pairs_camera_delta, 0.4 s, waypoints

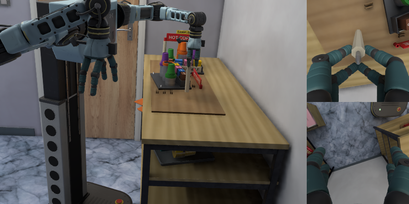R -157 -56 917, -6 92 39, 35 -35 87, 112, tips 19 -66 131, 19 66 131, -19 66 131, -19 -66 131. L 199 -192 1586, -4 92 38, 23 -36 90, 17, tips 18 17 130, 19 -16 131, -19 -5 127, -19 6 127. Base. Camera 619, 6 -92 -39

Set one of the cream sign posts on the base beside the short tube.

R: position x=+0 y=+0 z=+0 rotation rx=-0.1 ry=+0.0 rz=+0.0 thumb thumb_x=+0 thumb_y=+0 thumb_z=+0 index index_x=+0 index_y=+0 index_z=+0 middle middle_x=+0 middle_y=+0 middle_z=+0 ring ring_x=+0 ring_y=+0 ring_z=+0 | L: position x=-112 y=-55 z=+94 rotation rx=+0.7 ry=-13.8 rz=-5.0 grip=-15 thumb thumb_x=+0 thumb_y=-15 thumb_z=-7 index index_x=+0 index_y=+25 index_z=-12 middle middle_x=+0 middle_y=+13 middle_z=-7 ring ring_x=+0 ring_y=-13 ring_z=-7 | base forward=+0 left=+0 turn_left=+0.0
